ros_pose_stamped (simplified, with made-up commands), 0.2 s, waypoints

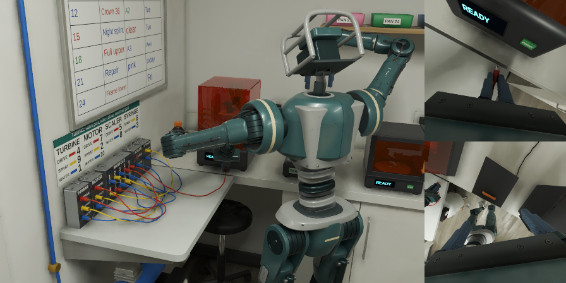R 334 -250 427, 0 0 -100, 0 -100 0, 110. L 467 116 48, 46 -22 -86, -44 -90 0, 12. Base. Camera -1064 913 773, 85 -41 -33, -42 -91 2
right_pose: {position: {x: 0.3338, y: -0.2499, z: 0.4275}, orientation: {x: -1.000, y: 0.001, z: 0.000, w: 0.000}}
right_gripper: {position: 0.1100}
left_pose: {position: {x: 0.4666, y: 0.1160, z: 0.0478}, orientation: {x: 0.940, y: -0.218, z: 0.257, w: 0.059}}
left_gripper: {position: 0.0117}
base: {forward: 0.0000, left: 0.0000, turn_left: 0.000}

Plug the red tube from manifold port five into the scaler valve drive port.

right_pose: {position: {x: 0.3337, y: -0.2498, z: 0.4275}, orientation: {x: -1.000, y: 0.001, z: 0.000, w: 0.000}}
left_pose: {position: {x: 0.4754, y: 0.1428, z: 0.0961}, orientation: {x: 0.955, y: -0.137, z: 0.261, w: 0.037}}
left_gripper: {position: 0.0000}
